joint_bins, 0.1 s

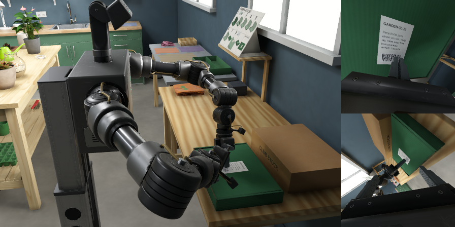R joints 92 69 -123 136 -3 -14 -3, 443 -196 1041, 46 74 -49, -47 -27 -84, 110. L joints 80 13 -97 90 -63 -7 -12, 513 10 900, 2 -31 -95, 6 -95 31, 3. Torso joints 802. Base. Camera 194 -1120 1658, 7 91 -41, 100 -9 -2

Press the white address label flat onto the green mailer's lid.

128 128 128 128 128 128 128 254 126 127 127 127 129 127 127 15 128 128 128 128
